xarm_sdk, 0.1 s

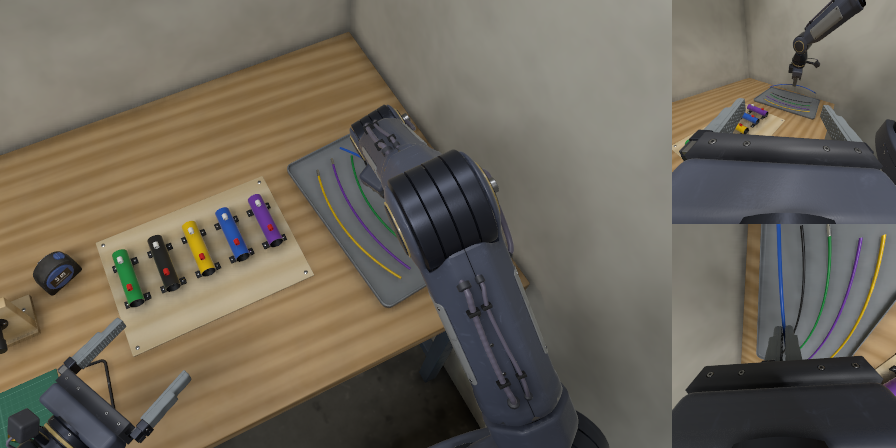R 543 -403 117, 9 -36 -93, -18 91 -37, 4. L 465 105 256, 29 -95 -7, -96 -29 2, 110. Camera 144 40 989, 39 -29 -87, -60 -80 0
right.set_servo_cartesian([543.1, -403.4, 116.6, -158.5, 0.9, -168.2])
right.set_gripper_position(30)
left.set_servo_cartesian([464.9, 105.5, 255.9, 165.1, -85.9, -58.1])
left.set_gripper_position(850)

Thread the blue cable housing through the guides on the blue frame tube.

right.set_servo_cartesian([538.9, -370.8, 115.9, -150.3, -0.5, -154.8])
right.set_gripper_position(0)
left.set_servo_cartesian([464.9, 105.6, 255.7, 166.2, -85.9, -59.2])
